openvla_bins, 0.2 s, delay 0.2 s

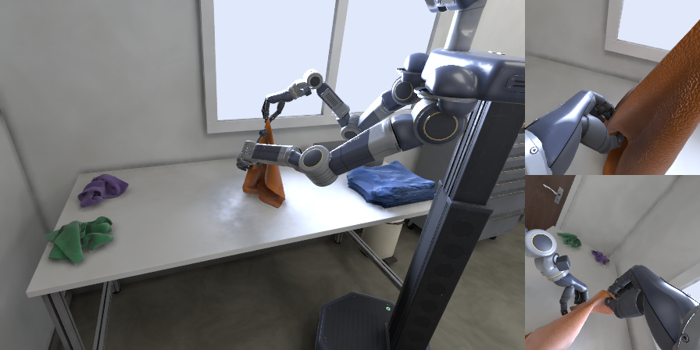R 24 -228 1190, -33 85 41, -94 -27 -20, 0, tips 17 42 123, 22 54 126, 3 48 125, -13 47 121, -28 49 109. L -30 -47 1260, 43 40 81, 75 33 -57, 34, tips 15 -22 124, 21 -72 125, 4 -71 125, -13 -72 121, -28 -75 109. Base. Camera 1491, 4 -89 -46

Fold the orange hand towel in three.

128 128 128 128 128 128 0 128 128 128 128 128 128 128 128 128 128 128 128 128 128 128 128 128 128 128 128 128 56 128 126 128 128 131 128 128 131 128 128 130 128 128 131 128 128 128 128
